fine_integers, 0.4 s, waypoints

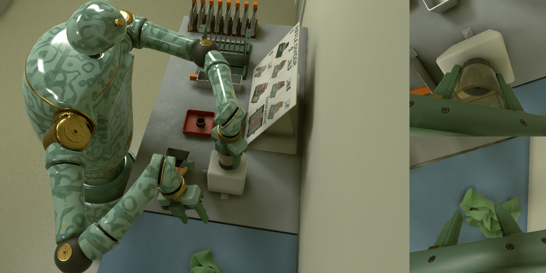R 471 -333 176, 39 -10 -92, 92 -2 39, 54. L 530 -87 134, 1 0 -100, 81 -58 1, 57. Base. Camera 616 -854 1238, -13 60 -79, 98 18 -2
47089,-33302,17604,20002,19297,3056,5400,53042,-8739,13418,27924,14328,151,5672,0,0,0

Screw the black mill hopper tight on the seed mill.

46994,-33353,17617,20003,19294,3076,5400,52721,-9107,13447,31470,-931,309,5068,-20,2,0
